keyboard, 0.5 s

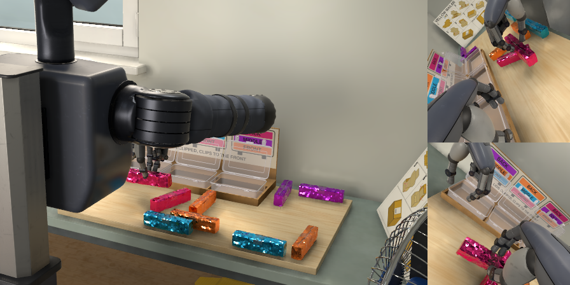R -157 580 1520, 4 100 8, 39 -9 92, 22, tips 15 26 124, 24 63 126, 7 64 125, -10 41 58, -22 40 53. L -245 586 1678, 0 100 0, -92 0 39, 45, tips 15 -17 125, 24 -77 126, 7 -76 126, -10 -40 66, -21 -39 60. Base. Camera 701, 1 31 95, 100 -4 0

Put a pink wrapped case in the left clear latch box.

R> d131 r4 w53 i7 l3 x15 ring 0 0 -1 little 0 1 -1 L> x1
